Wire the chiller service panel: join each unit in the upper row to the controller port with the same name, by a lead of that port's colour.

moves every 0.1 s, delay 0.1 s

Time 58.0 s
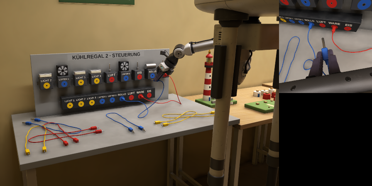C514 R528582653453575546570500571014e635522587

R515501542500523499500
R508502539500518499500
R498502535500511500500
R491502532500505500500e477508513
R489503527e478506511
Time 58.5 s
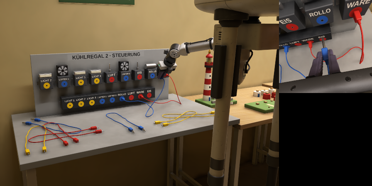C514 R533582674470575559589500545014e625525593

R490502521
R494501511
hold
R500499500
hold
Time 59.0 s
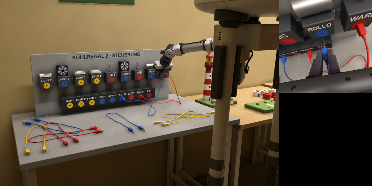C514 R529583681470575559589500545014e620527595

hold
hold
R498500505501500500500
R495500510502500500500
R494501512
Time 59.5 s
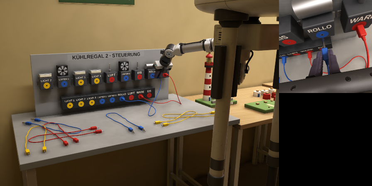C514 R529583683470575560589500545014e620527595

R494500511
R494499512
R493501513
R494501512501500501500e489502504
R494501511
